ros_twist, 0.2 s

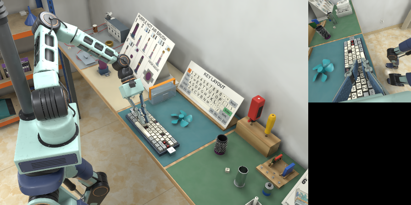R 385 148 856, 25 -64 -73, -93 -36 0, 14. Base. Camera 198 -864 1838, 17 74 -65, 97 -22 0

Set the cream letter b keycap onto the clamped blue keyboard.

twist: {linear: {x: -0.005, y: 0.002, z: -0.017}, angular: {x: 0.01, y: -0.01, z: -0.03}}
gripper: {position: 0.007}
cmd_vel: {linear: {x: 0.000, y: 0.000}, angular: {z: 0.00}}
